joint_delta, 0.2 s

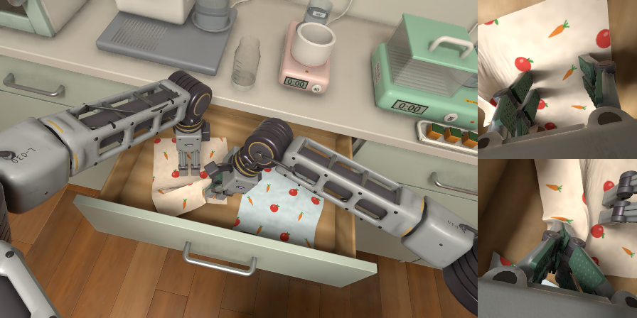R joints 73 -19 -84 52 -98 71 -34, 504 335 712, -8 36 -93, 98 20 0, 0. L joints 104 62 -122 90 96 -70 -48, 589 427 701, 0 0 -100, 96 29 0, 70. Torso joints 164. Camera 188 304 1354, 55 -1 -83, 18 -98 13

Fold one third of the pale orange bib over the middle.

R498500499498499498499501 L499501500500498502500500
